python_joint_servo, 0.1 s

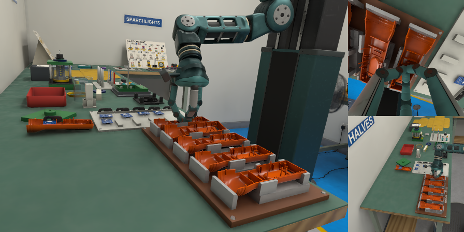R joints 8 -17 101 40 -88 84, 272 45 39, 0 0 -100, -8 -100 0, 0, tips 0 -5 150, 7 4 151, -8 4 150. Torso joints 839. Base. Camera 537 634 225, -35 -90 -27, -94 34 8
arm.servo_j([0.138, -0.298, 1.767, 0.698, -1.536, 1.460])
arm.gripper.move(0.000)
arm.move_thumb(0.000, -0.005, 0.150)
arm.move_index(0.007, 0.004, 0.151)
arm.move_middle(-0.008, 0.004, 0.150)
torso.move(0.839)
base.move(0.000, 0.000, 0.000)

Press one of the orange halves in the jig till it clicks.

arm.servo_j([0.137, -0.284, 1.711, 0.697, -1.505, 1.436])
arm.move_thumb(0.000, -0.001, 0.148)
arm.move_index(0.001, 0.000, 0.147)
arm.move_middle(-0.001, 0.001, 0.147)
